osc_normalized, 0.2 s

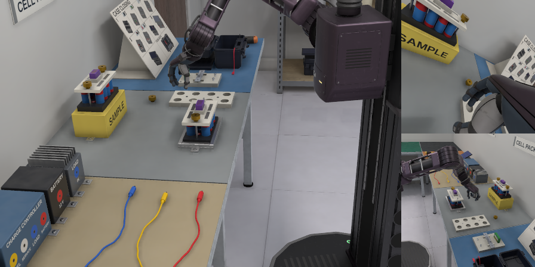R 498 -263 893, 0 1 -100, 67 -75 -1, 34, tips 13 16 104, 20 63 105, 5 63 105, -8 33 55, -18 32 50. Base. Camera 519 1373 1562, -4 -89 -46, -100 7 -5

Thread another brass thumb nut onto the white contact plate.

[0.077, -0.108, -0.034, -0.011, -0.005, 0.220, 0.14, 0.000, 0.000, 0.000, 0.000, 0.000, 0.000, 0.000, 0.000, 0.000, 0.000, 0.000, 0.000, 0.000, 0.000, 0.000, 0.000, 0.000, 0.000]
